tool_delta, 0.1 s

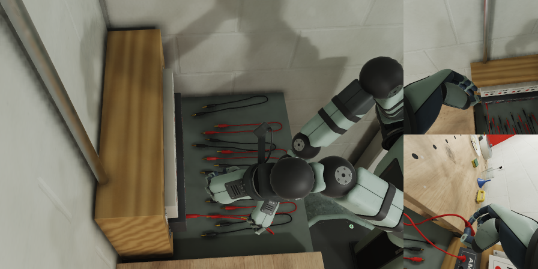R 134 1109 369, -34 93 11, -30 1 -96, 1, tips 15 29 90, 17 48 92, 5 38 53, -8 36 47. L 34 776 355, -8 79 61, 90 -20 39, 9, tips 13 -29 105, 18 -50 105, 3 -50 105, -10 -51 102. Base. Camera 1363, -1 87 50, 100 1 0

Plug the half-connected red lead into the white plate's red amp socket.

R459485496506492513499t501505498i500494496m500500499r500499500 L500500500500500500501t500500500i500499500m500500500r500499500
